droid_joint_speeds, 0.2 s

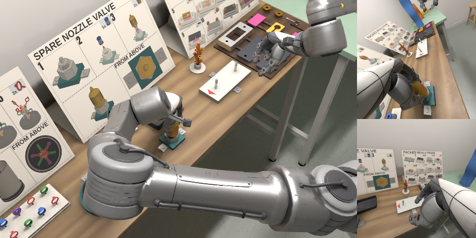R joints 80 40 -50 123 -128 102 -62, 534 15 1042, 18 43 -89, 93 -38 0, 19, tips 15 26 134, 17 76 135, 7 47 81, -10 44 71. L joints 99 84 -121 108 -55 22 147, 562 283 921, 0 0 -100, -68 74 0, 29, tips 15 -27 134, 27 -72 135, 7 -73 135, -11 -47 60. Torso joints 656. Camera -91 665 1887, 53 -33 -78, -53 -85 0

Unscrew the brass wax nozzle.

[0.00, 0.00, 0.00, 0.00, 0.00, 0.00, 0.00, 0.82, 0.000, 0.000, 0.000, 0.000, 0.000, 0.000, 0.000, 0.000, 0.000, 0.000, 0.000, 0.000, -0.19, 0.03, 0.20, -0.04, 0.20, 0.12, -0.40, 0.72, 0.000, 0.035, 0.007, 0.004, -0.016, 0.003, -0.002, -0.015, 0.005, 0.000, 0.000, 0.000, 0.000]
